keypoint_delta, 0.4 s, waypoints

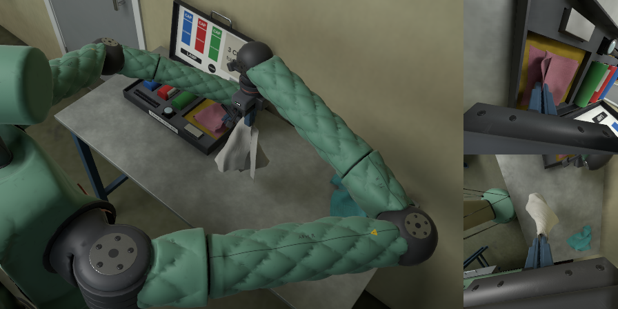R 78 877 795, 0 100 0, 65 0 76, 2. L 19 1269 1152, -40 86 33, -66 -51 55, 2. Base. Camera 1317, 3 79 61, 100 -3 0

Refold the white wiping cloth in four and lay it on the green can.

R499500500498500497504500504 L502503497495496505501501500 B500500500
